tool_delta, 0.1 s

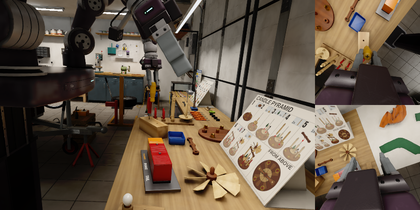R 50 5 373, 56 82 -10, -18 0 -98, 70. L -18 104 978, 13 97 -23, -90 2 -43, 27. Base. Camera 386, 1 22 98, 100 -5 0

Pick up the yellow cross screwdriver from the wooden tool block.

R500500500 L503496502501500497473
